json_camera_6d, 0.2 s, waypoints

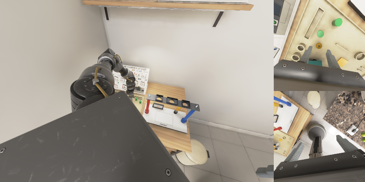R 340 236 188, 0 66 75, 53 64 -56, 110. L -58 76 965, -1 66 75, 8 75 -66, 48. Base. Head 58 49. Camera 833, 0 -66 -75
{"right": {"position": [0.340, 0.236, 0.188], "rotation": [0.846, -0.400, 0.353, 0.534, 0.636, -0.558], "gripper": 0.110}, "left": {"position": [-0.058, 0.076, 0.965], "rotation": [0.997, -0.054, 0.059, 0.079, 0.747, -0.660], "gripper": 0.048}, "base": [0.000, 0.000, 0.000], "head": [1.008, 0.848]}

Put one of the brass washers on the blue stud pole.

{"right": {"position": [0.340, 0.237, 0.187], "rotation": [0.846, -0.401, 0.353, 0.534, 0.635, -0.558], "gripper": 0.110}, "left": {"position": [-0.058, 0.082, 0.971], "rotation": [0.997, -0.056, 0.056, 0.079, 0.749, -0.658], "gripper": 0.048}, "base": [0.000, 0.000, 0.000], "head": [1.006, 0.849]}
